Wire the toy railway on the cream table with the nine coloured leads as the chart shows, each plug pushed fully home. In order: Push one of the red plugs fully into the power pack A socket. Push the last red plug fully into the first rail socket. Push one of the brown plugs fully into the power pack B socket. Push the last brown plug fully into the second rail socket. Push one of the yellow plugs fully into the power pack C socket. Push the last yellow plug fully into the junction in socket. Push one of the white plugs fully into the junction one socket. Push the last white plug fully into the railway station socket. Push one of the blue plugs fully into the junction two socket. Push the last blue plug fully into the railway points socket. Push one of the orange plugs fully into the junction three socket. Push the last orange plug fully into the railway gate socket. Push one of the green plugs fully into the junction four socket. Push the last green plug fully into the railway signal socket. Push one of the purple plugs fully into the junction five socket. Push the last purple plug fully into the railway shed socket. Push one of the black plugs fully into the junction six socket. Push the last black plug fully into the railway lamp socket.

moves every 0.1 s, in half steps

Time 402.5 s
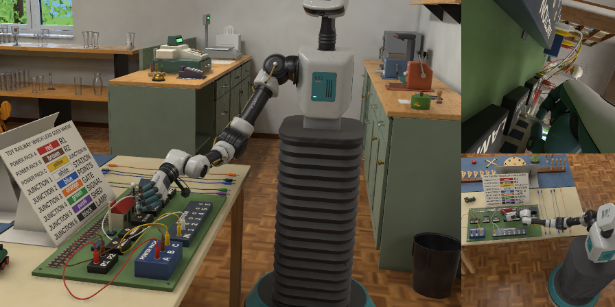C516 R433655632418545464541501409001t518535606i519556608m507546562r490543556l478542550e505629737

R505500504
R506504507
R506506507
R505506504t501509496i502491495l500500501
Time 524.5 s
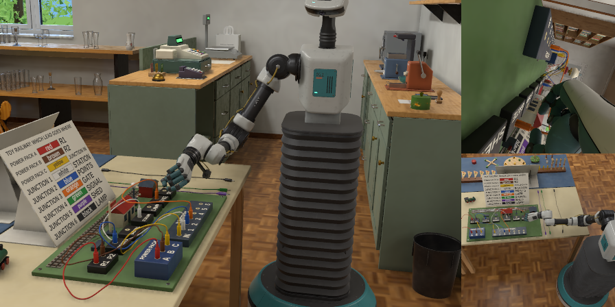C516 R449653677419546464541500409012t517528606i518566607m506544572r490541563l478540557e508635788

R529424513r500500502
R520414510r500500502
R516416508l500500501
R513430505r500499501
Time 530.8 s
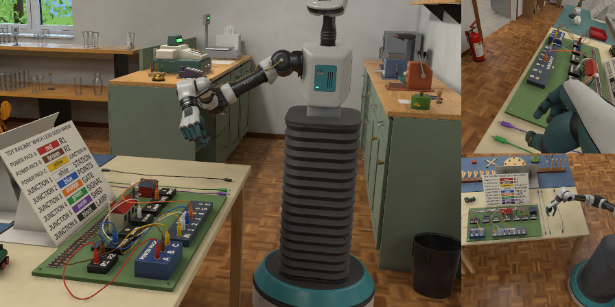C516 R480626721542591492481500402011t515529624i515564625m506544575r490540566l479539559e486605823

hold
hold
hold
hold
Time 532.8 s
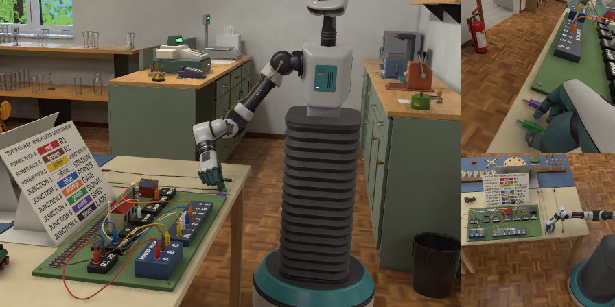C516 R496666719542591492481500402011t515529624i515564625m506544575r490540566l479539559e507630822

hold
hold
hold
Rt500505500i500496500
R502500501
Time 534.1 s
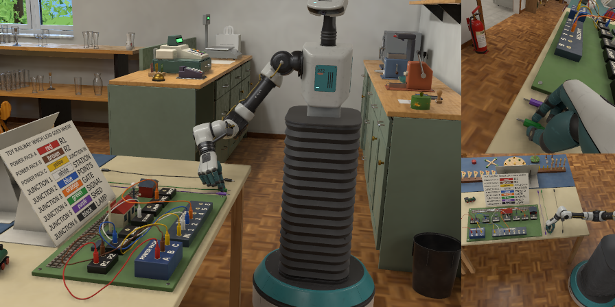C516 R496667719541591492481500402000t516536624i516558625m506544573r490540565l479539558e508630822

R502498501m500500497r500500497
Rt500507498m500500497r500500497l500500498
Rm500500497l500500498
R502500501m500500497r500500497l500500498
hold
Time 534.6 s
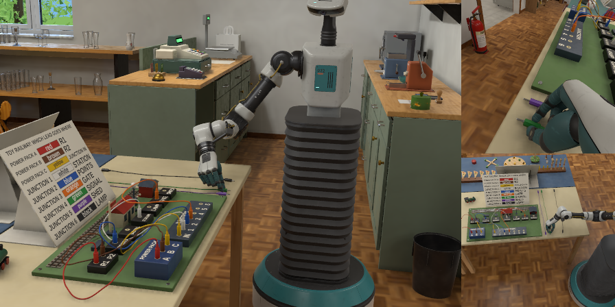C516 R496667719541591492481500402000t516536624i516557625m506544569r490540560l479539555e508630822

Rm500500497r500501498l500501498
R502498501
hold
Rm500500498r499501499l500501499
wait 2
R522498498
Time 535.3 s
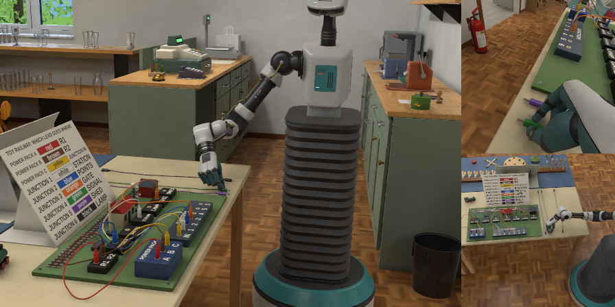C516 R496667719541591492481500402000t516536624i516557625m507544565r490542558l478541552e508630822

R543496493
R553496490
R549496491
R531496497t500504499i501496499l500500501
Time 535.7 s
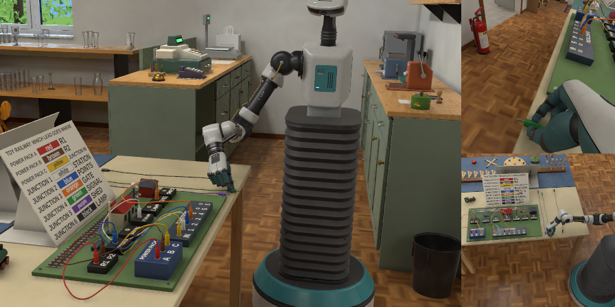C516 R505666717541591492481500402000t516536624i516558625m507544565r490542558l478541552e514634820

Rm500500502r500500501
Rr500500502l501499502
R502496501i500496499m500500502
Rt500503499i500497499
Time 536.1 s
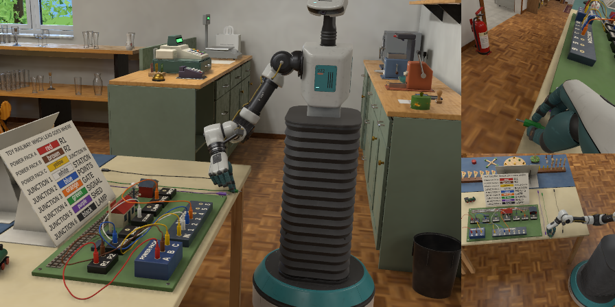C516 R506666717541591492481500402000t516536624i516558625m507544567r490541560l479540554e515635820

Rt500501500i500499500m500500499r500500499l500501499
R503494499t500499500i500501500
Rt500497500i500503500
R502492501t500497500i500503500
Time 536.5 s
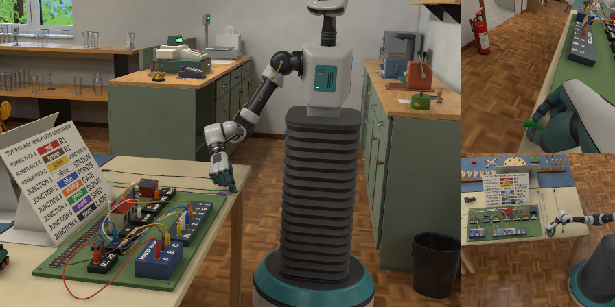C516 R506666717541591492481500402003t516534624i516560625m507544566r490541559l478541553e515635820

R499480502t500497500m500500501l500500501
R497464501t500497500i500502500m500500502r500500502l500498503
R482450497r500500504l500499504
R466444493t500498500i499502500m500500502l500500503
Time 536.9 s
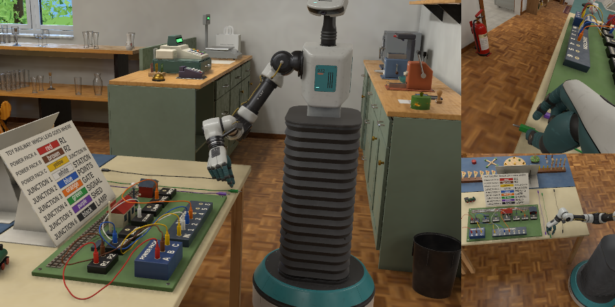C516 R503659716541591492481500402008t515531624i516562625m507544567r490541562l478540556e512633820

R452448490m500500502r500501503l501500502
R452456490t499498500i499502500m500500502r500500502l501500502
R460464493t500499500m500500502r500500502
R470472495m500500502l500500501
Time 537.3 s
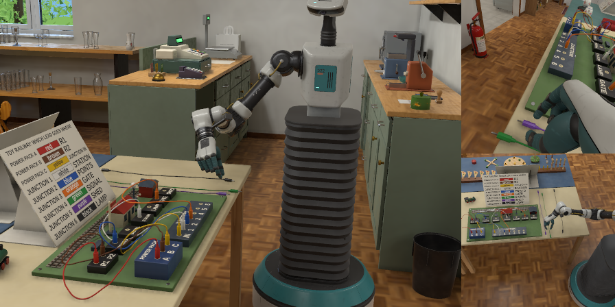C516 R494651714541591492481500402010t515529624i515565625m507544570r490542564l479540558e504626817

R485484499m500500502r500499501l500499501
Rm499500502r500499501
Rm499500502
Rm500500502r500499501
Rm500500502
R502496501
Rt500498500i500502500m500500501
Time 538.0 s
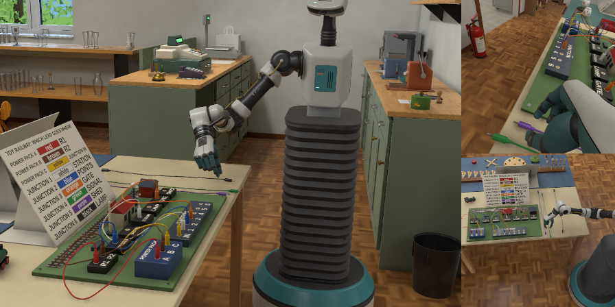C516 R493650714541591492481500402010t515529624i515565625m506544574r490540566l478539559e503625816

Rt499490502i499512502
Rt499476502i499524502
Rt500467500i499533499
Rt501471497i501526496
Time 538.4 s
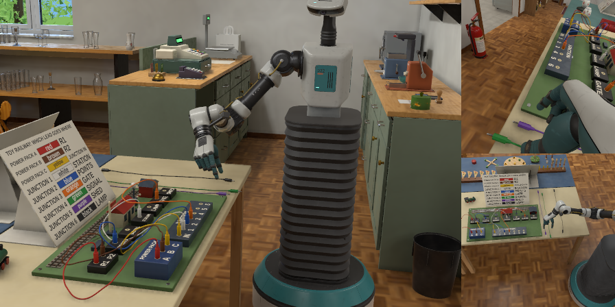C516 R493650714541591492481500402045t514507627i514590628m506544574r490540566l478539559e503625816

Rt501481496i501516496
hold
Rt500496499
hold
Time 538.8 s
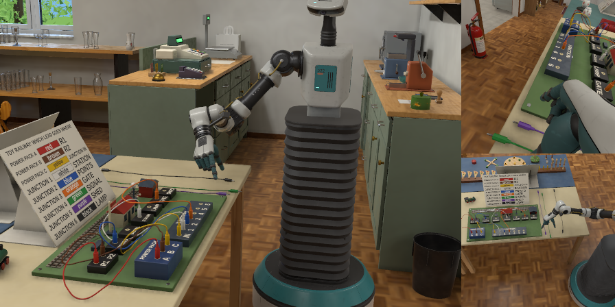C516 R493650714541591492481500402070t515489623i515603625m506544574r490540566l478539559e503625816

Rt500502501i500501500
R504498501t500502501
R506502502i500498501
R509504504t500502501
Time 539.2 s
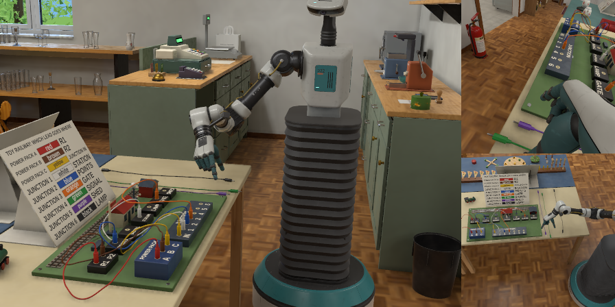C516 R493651714541591492481500402069t515490624i515603625m506544574r490540566l478539559e503625816

R514506503t500508502i500491502m500500498r500501498l501500499
R514508503t500507501i500496500m500500501r500501500l501500500
R514508503500498500500t500505500m500500501
R514508503i500504498m500500501r500500501l500500501
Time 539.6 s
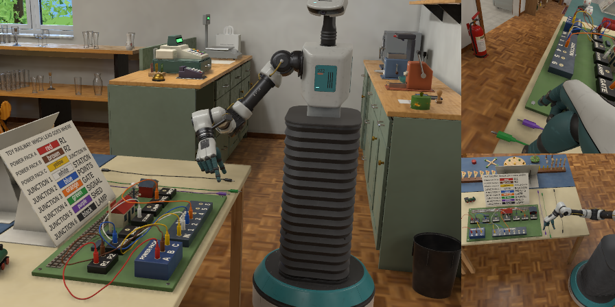C516 R495653714541591492481500402057t515496625i515593627m506544574r490541566l479539559e504627817

R515508501t500502499i500502498
R514510503t500507498i500498498
R516510504t500505499
R516510504500498500500t500504499i500493492
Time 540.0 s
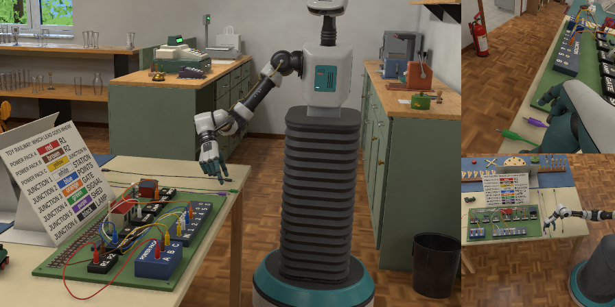C516 R498656715542591492482500402050t515503624i515591626m506544574r490541566l479539560e506628817

R514508503t500505494i500496494
R514508503t500505493i500496492
R514508503t500505492i500496492
R514508503t500505491i500495493
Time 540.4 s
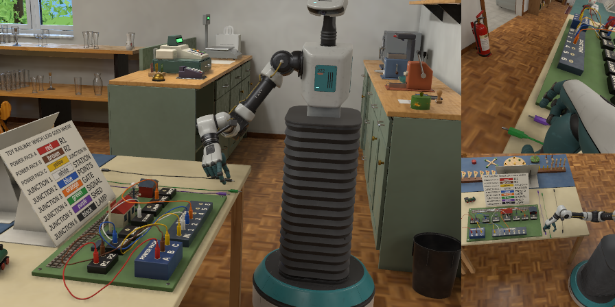C516 R500658715542591493483500401040t516509617i515583616m506544574r490541566l479539560e508630818

R514510503t500508490i500496493
R514510503500498500500t500505493i501496495
R516510504t500505496i501494497
R516508504t500501500i500499500
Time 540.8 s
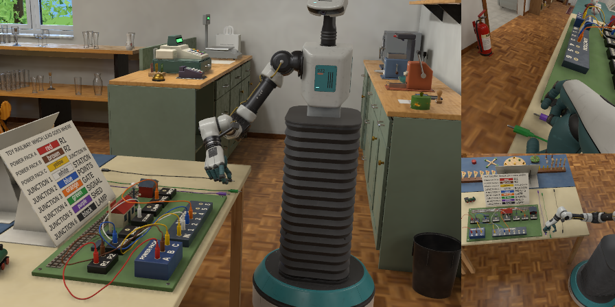C516 R502660715542591493484500401030t516516608i516578609m506544574r490541566l479539560e510632818

R516508504t500504499i500498499m500500498r500500498l500500498
R514508503t501506499i501494499m499500500r500499500l501500500
R512508502500498500500t501508499i501490499m500500501
R512518502t501504500i500499500m500500501r500500501l500500501
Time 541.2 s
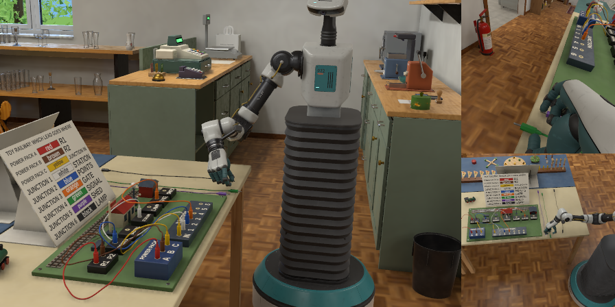C516 R505663716542590493484500401020t516522606i517570608m506544574r490540566l479539559e513633819

R510530502t500502499i500499499m500500498r500501498l500500499
R507536503t501501500i501495500m500500499r500501500l500501500
R504534501t501502500i501495500m500500501l500500501
R504522501t501503500i501496500m500500501r500500501l500500501
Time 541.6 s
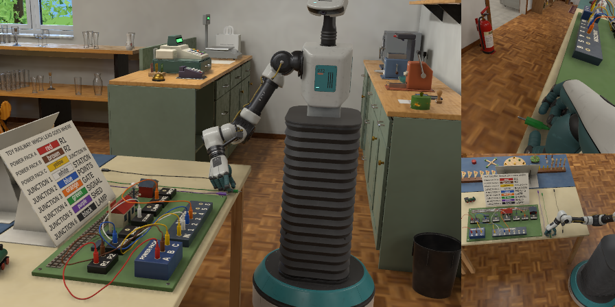C516 R506670716542590494485500401015t517525606i518566608m506544573r490541566l479539560e516635819

R502508501t500504500i500498500m500500501
R501500503499500502500
Rt499499500
Rt499502499i500496499m500500498r500500498l500500498
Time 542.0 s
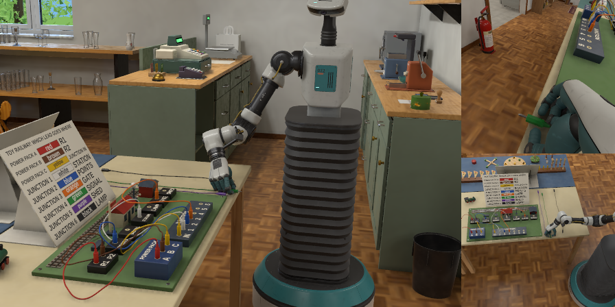C516 R507671716542591493485500401011t518528606i518565608m506543574r490541566l479539560e516635819

R502500501t500503499i501495498m500500497r500500497l501500497
Rm500500497r500500497
Rt500503500i501496499m500500497r500500497l501501497
Rt500503500i500497500m500500497r500500497
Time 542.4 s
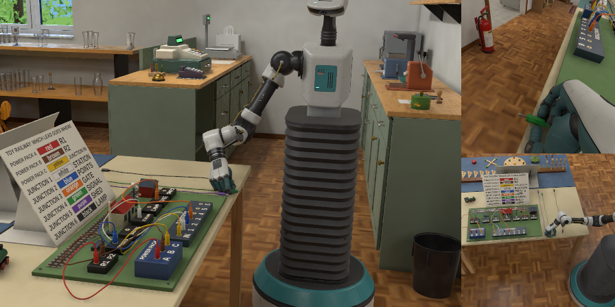C516 R507671716542591493485500401007t518530605i519560606m506543571r490540563l479539557e516635819

R502496501m500500497r500500497l500500498
Rt500503500i500497500m500500497r500500497l500500498
Rt499503500m500500497l500500498
Rt500503500i501497500m500500497r500501497l500501498
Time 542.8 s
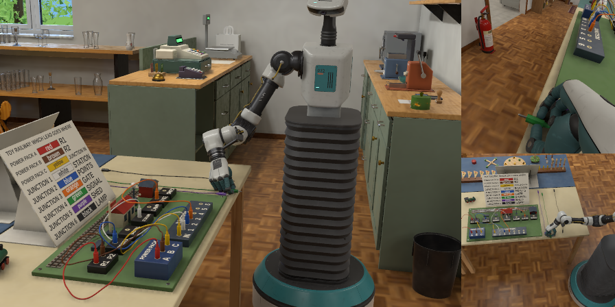C516 R507671716542591493485500401002t518534605i519557606m506543567r490540559l479540554e516635819

Rt500504499i501497499m500500497l500501498
Rt500503499m500501498
R502494501i500497499r499502499l500501499
R502474501t500505498i500494498
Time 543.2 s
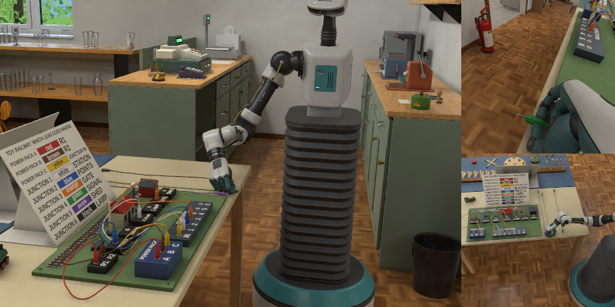C516 R506671716542591493484500401001t518535605i519557607m506544564r490542557l478541552e516635819

R499448502499498502500t500506497i501493497
R492418503494492504500t500507497i501493497
R483402504490486505500m500501499r500500499
R474392507486480508500t501508497i502492496
